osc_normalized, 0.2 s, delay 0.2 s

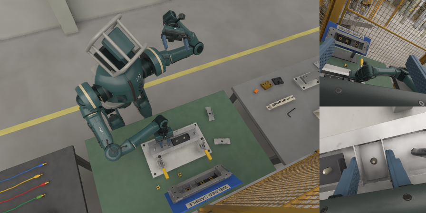R 440 17 903, 39 -11 -92, -27 -96 0, 39. L 171 274 1361, 88 -47 -7, -43 -85 31, 110. Base. Camera 655 -239 2067, -34 30 -89, 61 79 3

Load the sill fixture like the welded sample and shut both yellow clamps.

[-0.002, 0.000, -0.033, 0.000, 0.000, 0.000, 0.47, 0.000, 0.000, 0.000, 0.000, 0.000, 0.000, -1.00, 0.000, 0.000, 0.000]
